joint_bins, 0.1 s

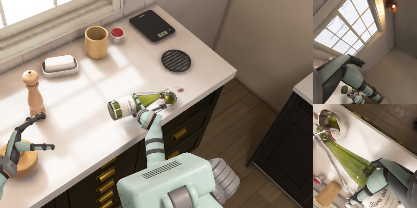R joints 24 -8 41 89 164 60 -40, 563 -415 84, 97 -26 0, 0 0 -100, 78, tips 12 -9 103, 18 82 105, 4 81 106. L joints 40 34 1 125 -109 65 -115, 380 73 530, -30 -95 8, -95 30 -3, 81, tips 13 10 103, 18 -89 104, 3 -89 105. Torso joints 401. Camera -145 293 1376, 39 -48 -79, -66 -74 12

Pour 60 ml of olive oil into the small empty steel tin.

128 128 128 128 128 128 128 198 128 128 128 128 128 128 128 128 128 128 128 128 128 128 128 128 255 128 128 128 128 128 128 128 128 128 128
